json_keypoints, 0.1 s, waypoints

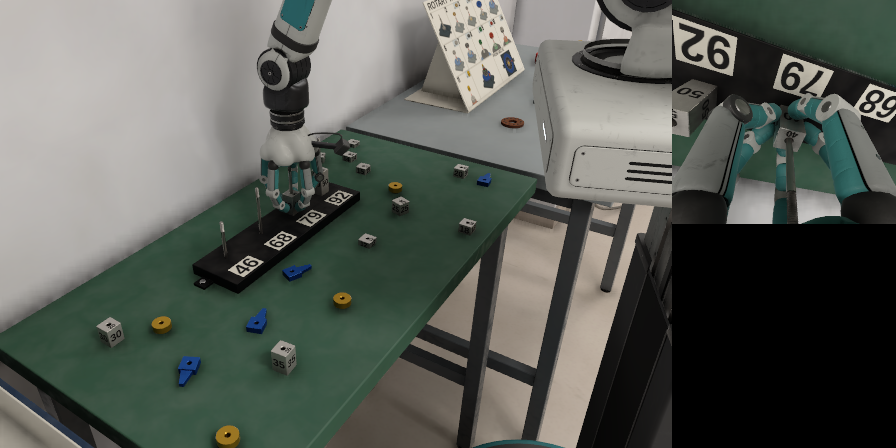R 548 -176 44, 0 0 -100, 84 53 0, 24, tips 0 -18 146, 20 -7 146, 14 18 147, -11 16 147, -16 -6 146. Base. Camera 240 763 599, 20 -83 -53, -97 -22 -2
{"arm": {"points": [548.3, -175.9, 163.7, 529.7, -187.5, 43.7, 567.0, -163.9, 43.7], "thumb": [0.0, -18.2, 146.0], "index": [19.7, -6.8, 146.2], "middle": [14.1, 18.3, 146.6], "ring": [-10.6, 15.7, 146.7], "little": [-15.9, -6.4, 145.6]}, "base": [0.0, 0.0, 0.000]}

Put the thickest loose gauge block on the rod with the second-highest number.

{"arm": {"points": [548.8, -174.6, 163.9, 529.8, -186.7, 43.9, 567.2, -162.6, 43.8], "thumb": [0.0, -18.8, 145.8], "index": [18.6, -5.8, 145.6], "middle": [13.7, 18.1, 146.4], "ring": [-11.1, 16.0, 146.6], "little": [-16.0, -5.3, 145.4]}, "base": [-0.3, -0.4, 0.000]}
